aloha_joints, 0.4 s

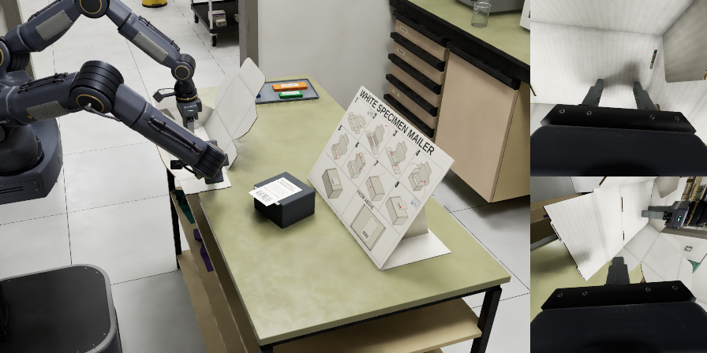R joints 32 57 9 72 36 60 -44, 578 -242 881, 23 81 -54, 0 55 83, 0. L joints -27 68 -21 71 0 48 18, 562 38 835, 0 0 -100, -1 100 0, 55. Torso joints 547. Base. Camera 286 -1653 1740, 25 81 -53, 95 -30 0
[-0.473, 1.189, -0.365, 1.245, 0.008, 0.842, 0.314, 0.50, 0.564, 1.002, 0.158, 1.262, 0.623, 1.052, -0.765, 0.00, 0.547, 0.000, 0.000, 0.000]

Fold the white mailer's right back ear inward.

[-0.463, 1.209, -0.362, 1.240, 0.010, 0.828, 0.312, 0.50, 0.539, 1.060, 0.152, 1.171, 0.616, 1.071, -0.733, 0.00, 0.546, 0.000, 0.000, 0.000]
